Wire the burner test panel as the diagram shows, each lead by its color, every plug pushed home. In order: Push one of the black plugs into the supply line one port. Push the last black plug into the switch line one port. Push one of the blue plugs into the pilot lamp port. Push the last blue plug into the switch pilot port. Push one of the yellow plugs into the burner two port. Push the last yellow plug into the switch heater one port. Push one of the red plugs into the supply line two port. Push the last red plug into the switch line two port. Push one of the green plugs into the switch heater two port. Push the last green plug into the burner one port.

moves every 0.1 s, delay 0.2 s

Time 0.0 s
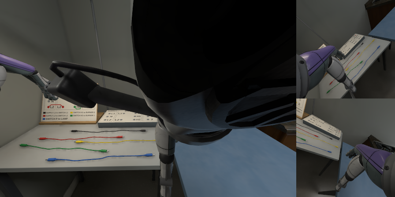C520 R511545289500600500527500596096t515488623i521606624m504606625r487607622e580497264 L423527312500600500473500404096t515512623i521394624m504394625r487393622e378534259 E516520

hold
R500498500 L500498500
R500493500e500501504 L500493499e500494499
R500487499e499499507 L500487499e499487498
R500481499e499493506 L500481500e499481497
R500476500501500500500e499487503 L500476500501500500500e499476497
R500472500e498484501 L500472499e499472496
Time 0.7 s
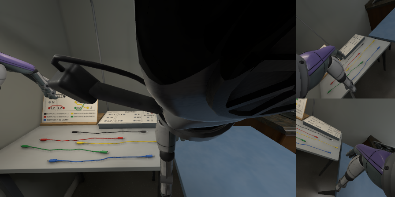C520 R511544290500600500527500596096t515488623i521606624m504606625r487607622e580501267 L424526312500600500473500404096t515512623i521394624m504394625r487393622e378534259 E516520

R500473499e498482499 L500472499e499471495
R500478500e498482499 L500476499e499475495
R500477500e499481498 L499478500e499476495
R499476500e499480497 L499477500e499475494
R499479500501500500500e499481497 L500478499e499476494
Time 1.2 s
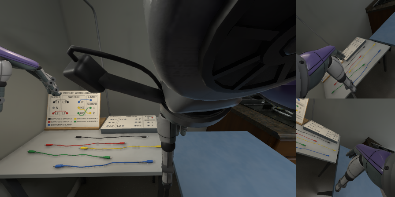C520 R512543293500600501527499596096t515488623i521606624m504606625r487607622e580503269 L424524315500600501473501404096t515512623i521394624m504394625r487393622e379531260 E516520

R500480499e499482497 L500480499501500500500e498477494
R500478499e499480495 L500478500e498475493
R500478500e500479494 L500478500e498474492
R500479500e500480493 L500479499e498472491
R500479500e499480492 L500478499e498472490
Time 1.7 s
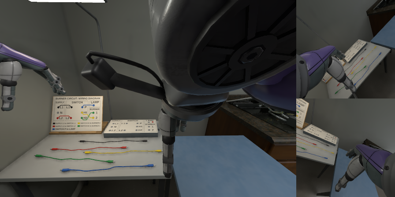C520 R513544297500600502527498596096t515488623i521606624m504606625r487607622e581506271 L426525319500600501473501404096t515512623i521394624m504394625r487393622e379530261 E516520

R500483500e500483493 L500483500e498475491
R501484500e500484492 L500485501e497474489
R501486501e500483490 L500486502e497471486
R501492502499500500500e500489492 L501491502499500500500e498475488
R501500502498500500500e500500498 L501499502498500500500e500486495
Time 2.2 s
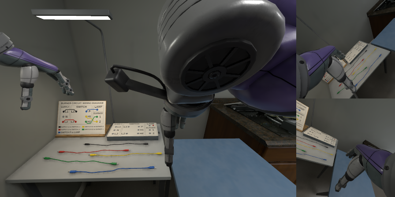C520 R515546304500600502527498596096t515488623i521606624m504606625r487607622e583509274 L427528326500600501473501404096t515512623i521394624m504394625r487393622e380530263 E516520

R500501502 L501502502e500495498
L500501501
hold
hold
hold
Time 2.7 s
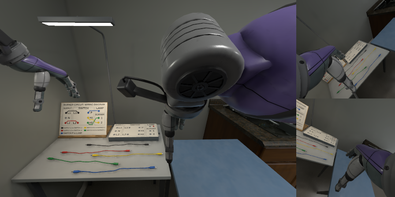C520 R516549307500600500527500596096t515488623i521606624m504606625r487607622e584511275 L428531329500600499473499404096t515512623i521394624m504394625r487393622e380526262 E516520

Ri499500500m500496500
Ri497500500m500476497r500484501
Ri496500500m501449480r500456492 L500499500
Ri495500500m502444456r502437465
Rm502465456r503451448
Rm501487472r502477457
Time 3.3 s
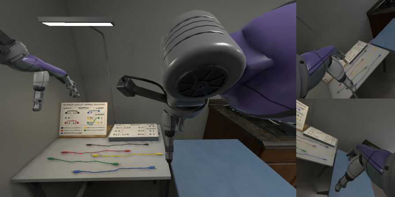C520 R516549307500600500527500596083t515488623i518605624m505568615r487576619e584511275 L428531329500600500473500404096t515512623i521394624m504394625r487393622e380526262 E516520

hold
Rm500499495r500500492
Rr500501495
hold
hold
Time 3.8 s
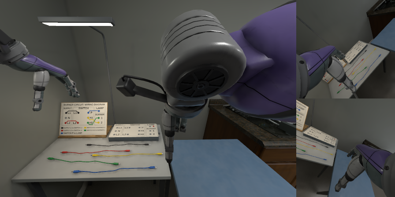C520 R516549307500600500527500596072t515488623i515605624m506544576r490539568e584511275 L428531329500600500473500404096t515512623i521394624m504394625r487393622e380526262 E516520

hold
R499501499499500502500
R496504498498500504500
R492508497497499506500
R488512495495499510500e504508501
R484514493493500513500e506508500
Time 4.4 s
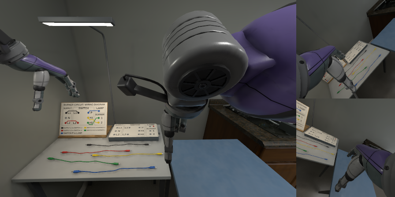C520 R514550306496600498527503596072t515488623i515605624m506544574r490540566e584513276 L428530329500600500473500404096t515512623i521394624m504394625r487393622e380526262 E516520

R481515490491500516500e506514502
R478516488489501519500e508517502
R475516485486502523500e509519501
R471513482484503526500e509523501
R469510479481504528500e510525500
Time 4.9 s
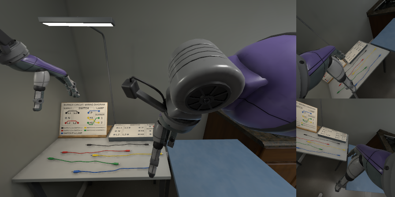C520 R503558301468593482523526594072t515488623i515605624m506544574r490540566e588520277 L428531329500600500473500404096t515512623i521394624m504394625r487393622e380526262 E516520

R469505477478506529500e510526499
R468500476475508531500e511530498
R470492478472510533500e511532497
R473485480468512534500e512534494
R478479485464513534500e512535493
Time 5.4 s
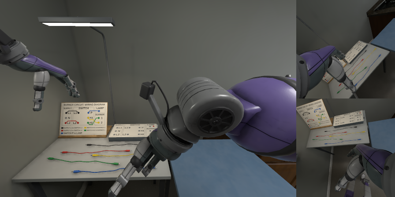C520 R487560289428558461510564576072t515488623i515605624m506544574r490540566e592532277 L429531330500600500473500404096t515512623i521394624m504394625r487393622e380526262 E516520

R482472491461515535500e511535490
R489470499459516535500e510537488
R495462507456515537500e507537488
R500453515454513539500e501538492
R507444525451511542500e493540495
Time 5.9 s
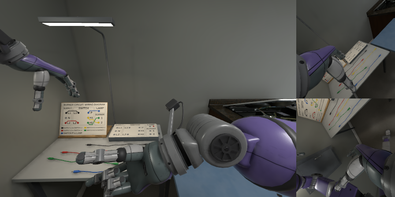C520 R474543284408468477464592516072t515488623i515605624m506544574r490540566e598553272 L429531330500600500473500404096t515512623i521394624m504394625r487393622e380526262 E516520

R517444533450509544500e488541496
R528454541449508545500
R539468548448506546500
R547485552450505546500e483541489
R553503553450505547500
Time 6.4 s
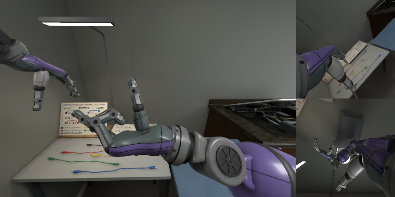C520 R485514303459424550410526465072t515488623i515606624m506544574r490540566e592574269 L428530329500600500473500404096t515512623i521394624m504394625r487393622e380526262 E516520

R556519551450505548500e482538485
R553537546453505547500e481536484
R550550538455506546500e481533482
R548561529457508545500e480532480
R544567519460511541500e481529480
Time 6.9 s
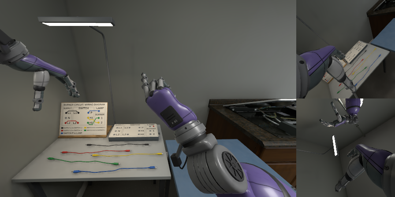C520 R512522330507477597425434490072t515488623i515606624m506544574r490540566e586589263 L428530329500600500473500404096t515512623i521394624m504394625r487393622e380526262 E516520

R541573511462514536500e481526480
R540575503464517530500e482523480
R537572495467519522500e484519481
R534571488469519517500
R530566481471517513500
